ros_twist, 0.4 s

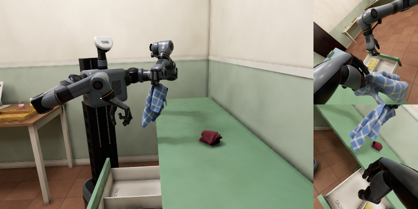R 553 -182 992, -4 -13 -99, 34 93 -14, 32, tips 17 23 123, 26 71 124, 6 71 125, -13 40 67. L 544 72 1148, 0 0 -100, -41 91 0, 0, tips 18 -45 122, 25 -65 123, 6 -54 125, -14 -43 57. Base. Camera 1417 -652 1338, -75 61 -26, 64 77 -4

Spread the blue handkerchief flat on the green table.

right_twist: {linear: {x: -0.001, y: -0.002, z: 0.000}, angular: {x: 0.00, y: 0.00, z: 0.00}}
right_gripper: {position: 0.032}
right_thumb: {thumb_x: 0.000, thumb_y: 0.000, thumb_z: 0.000}
right_index: {index_x: 0.000, index_y: 0.000, index_z: 0.000}
right_middle: {middle_x: 0.000, middle_y: 0.000, middle_z: 0.000}
right_ring: {ring_x: 0.000, ring_y: 0.000, ring_z: 0.000}
left_twist: {linear: {x: 0.001, y: -0.002, z: -0.001}, angular: {x: 0.00, y: 0.00, z: 0.00}}
left_gripper: {position: 0.000}
left_thumb: {thumb_x: 0.000, thumb_y: 0.000, thumb_z: 0.000}
left_index: {index_x: 0.000, index_y: 0.000, index_z: 0.000}
left_middle: {middle_x: 0.000, middle_y: 0.000, middle_z: 0.000}
left_ring: {ring_x: 0.000, ring_y: 0.000, ring_z: 0.000}
cmd_vel: {linear: {x: -0.099, y: -0.002}, angular: {z: 0.102}}
